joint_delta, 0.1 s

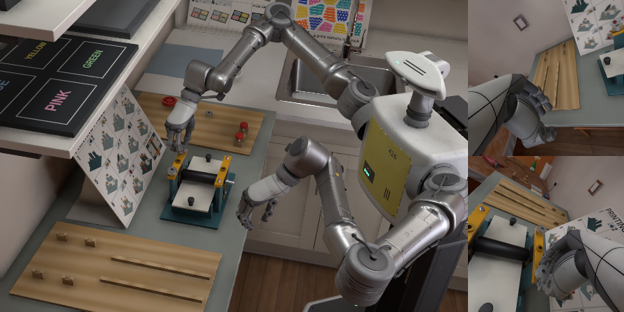R joints 100 89 -103 116 100 -38 6, 618 -353 142, -2 -1 -100, 80 60 -2, 17, tips 16 35 133, 26 71 135, 7 67 134, -11 45 62. L joints 83 50 -63 140 62 -101 101, 526 58 183, 0 -1 -100, -100 2 0, 30, tips 15 -28 134, 25 -74 135, 7 -73 135, -11 -74 131. Torso joints 726. Base. Camera 1001 1096 1235, -29 -75 -60, -95 32 6

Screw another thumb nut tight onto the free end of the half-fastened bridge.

R503507463568227479900485t501518493i498493498m499493497r500500499 L498500499500498501499499t500500500i499499500m500501500r500500500 T501 B500500500
